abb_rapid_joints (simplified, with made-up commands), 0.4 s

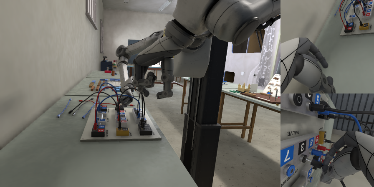R joints 56 63 -118 122 -85 -30 66, 376 -96 101, 77 39 -51, -45 89 1, 0, tips 18 43 124, 22 56 125, 7 49 68, -11 47 60. L joints 90 136 -120 112 -42 50 99, 315 535 303, 0 0 -100, -70 71 0, 12, tips 16 -31 122, 18 -71 123, 6 -47 80, -11 -44 71. Torso joints 862. Base. Camera 419 973 400, -16 -97 -20, -99 15 5
T_ROB_R: MoveAbsJ [56.0,62.9,-118.2,121.6,-85.2,-30.1,65.8], v10, fine, tool0;
T_ROB_R: g_MoveTo 0.0;
T_ROB_R: Set_thumb [18.2,43.1,124.3];
T_ROB_R: Set_index [22.0,55.8,124.6];
T_ROB_R: Set_middle [6.8,49.1,67.9];
T_ROB_R: Set_ring [-10.8,47.0,60.2];
T_ROB_L: MoveAbsJ [89.8,135.5,-120.3,111.8,-41.9,50.2,99.3], v10, fine, tool0;
T_ROB_L: g_MoveTo 12.0;
T_ROB_L: Set_thumb [16.4,-30.6,121.7];
T_ROB_L: Set_index [18.1,-70.9,123.4];
T_ROB_L: Set_middle [6.3,-46.7,79.6];
T_ROB_L: Set_ring [-10.8,-43.6,71.2];
Set_torso [861.9];
Set_base [0.0,0.0,0.0];

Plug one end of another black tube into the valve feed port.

T_ROB_R: MoveAbsJ [55.4,62.9,-118.2,121.5,-85.5,-30.3,65.4], v20, fine, tool0;
T_ROB_R: Set_thumb [20.2,58.1,117.3];
T_ROB_R: Set_index [22.4,43.4,116.8];
T_ROB_R: Set_middle [6.8,49.0,68.0];
T_ROB_L: g_MoveTo 12.3;
T_ROB_L: Set_thumb [16.9,-30.7,121.8];
T_ROB_L: Set_index [17.9,-70.9,123.3];
T_ROB_L: Set_middle [6.7,-46.5,79.7];
T_ROB_L: Set_ring [-10.8,-43.4,70.8];
Set_base [0.0,-0.1,0.0];
